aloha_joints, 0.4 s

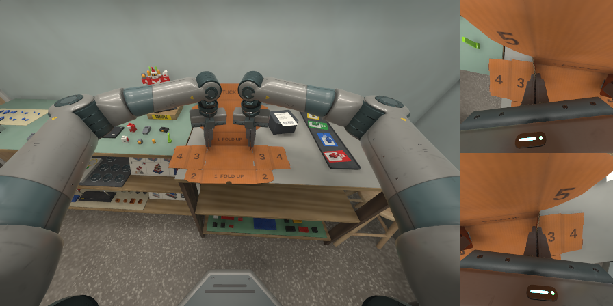R joints 89 23 -84 95 -98 99 87, 643 -93 52, 10 -11 -99, -27 -96 8, 2. L joints 89 23 -85 95 -98 99 86, 643 95 51, 10 11 -99, 26 -96 -8, 2. Torso joints 551. Base. Head 0 45. Camera 138 0 499, 70 0 -71, 0 -100 0
[1.554, 0.402, -1.482, 1.661, -1.714, 1.722, 1.506, 0.01, 1.546, 0.394, -1.469, 1.653, -1.717, 1.733, 1.511, 0.01, 0.551, 0.000, 0.000, 0.000, 0.001, 0.784]

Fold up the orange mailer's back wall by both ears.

[1.491, 0.508, -1.366, 1.477, -1.484, 1.662, 0.574, 0.00, 1.485, 0.503, -1.354, 1.475, -1.490, 1.669, 0.583, 0.00, 0.551, 0.000, 0.000, 0.000, 0.001, 0.784]
